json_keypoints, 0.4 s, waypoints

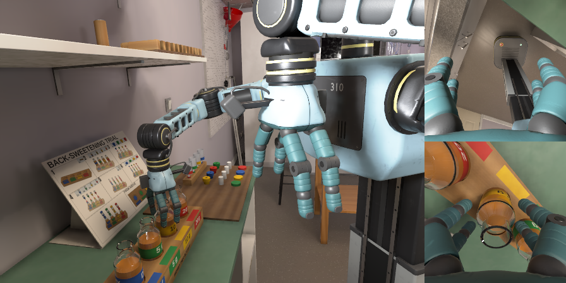R 487 -185 113, -1 1 -100, -27 96 1, 62, tips 19 -39 131, 19 39 131, -19 39 131, -19 -39 131. L 331 201 330, 0 0 -100, 0 -100 0, 112, tips 19 66 131, 19 -66 131, -19 -66 131, -19 66 131. Base. Camera 517 514 485, -24 -94 -25, -96 26 -6
{"right": {"points": [487.5, -186.2, 233.4, 498.0, -225.0, 113.1, 475.5, -145.9, 113.8], "thumb": [18.8, -39.2, 131.1], "index": [18.6, 39.2, 131.1], "middle": [-18.6, 39.3, 131.0], "ring": [-18.6, -38.8, 130.8]}, "left": {"points": [331.4, 201.0, 450.3, 331.1, 135.2, 330.3, 331.1, 266.9, 330.3], "thumb": [18.6, 66.1, 131.0], "index": [18.6, -66.1, 131.0], "middle": [-18.6, -66.1, 131.0], "ring": [-18.6, 66.1, 131.0]}, "base": [0.0, 0.0, 0.000]}

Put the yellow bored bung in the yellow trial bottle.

{"right": {"points": [457.6, -211.6, 303.0, 467.5, -244.4, 182.8, 448.4, -177.6, 183.1], "thumb": [18.8, -31.9, 131.1], "index": [18.6, 32.3, 131.1], "middle": [-18.6, 32.4, 131.0], "ring": [-18.6, -32.0, 130.9]}, "left": {"points": [330.8, 200.2, 450.6, 330.7, 134.4, 330.5, 330.7, 266.1, 330.6]}, "base": [0.2, 0.1, 0.001]}
